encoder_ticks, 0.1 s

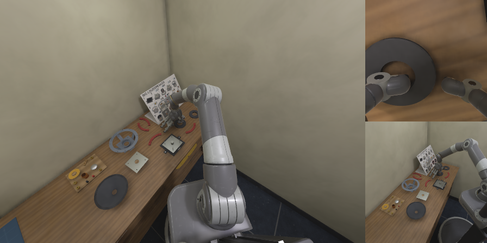R joints 11 63 25 75 -45 57 -101, 718 56 18, 0 0 -100, -31 95 0, 39, tips 0 -32 158, 30 122 159, 0 30 160, -30 122 159. Torso joints 818. Base. Camera 17 141 864, 64 -13 -75, -20 -98 0
2168,2763,2335,2903,1533,2696,902,39,0,-32,158,30,122,159,0,30,160,-30,122,159,818,0,0,2048

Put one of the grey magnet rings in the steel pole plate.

2166,2774,2332,2898,1532,2686,906,39,0,-32,158,30,126,155,0,31,160,-30,126,155,818,0,0,2048
